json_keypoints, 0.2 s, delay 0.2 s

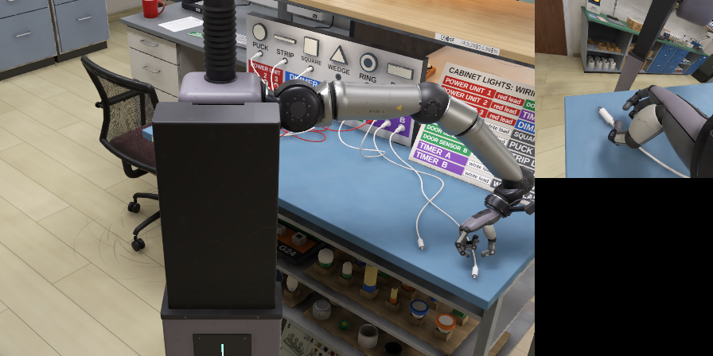R -39 -574 880, -46 0 -89, 0 100 0, 13, tips 14 22 90, 14 57 92, 5 37 62, -8 34 55. Base. Camera -1185 -74 1796, 85 -2 -52, -2 -100 1
{"arm": {"points": [16.7, -574.5, 986.6, -39.0, -590.4, 880.3, -38.9, -557.8, 880.4], "thumb": [13.9, 21.8, 90.0], "index": [14.2, 57.2, 91.6], "middle": [4.7, 36.8, 62.3], "ring": [-8.4, 34.0, 55.4]}, "base": [0.0, 0.0, 0.000]}

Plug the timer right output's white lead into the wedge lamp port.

{"arm": {"points": [7.8, -570.6, 981.1, -45.3, -591.9, 874.1, -47.7, -556.3, 874.2], "thumb": [13.9, 19.8, 91.0], "index": [14.2, 59.2, 91.6], "middle": [4.7, 36.9, 62.6], "ring": [-8.4, 34.0, 55.5]}, "base": [0.1, 0.1, 0.000]}
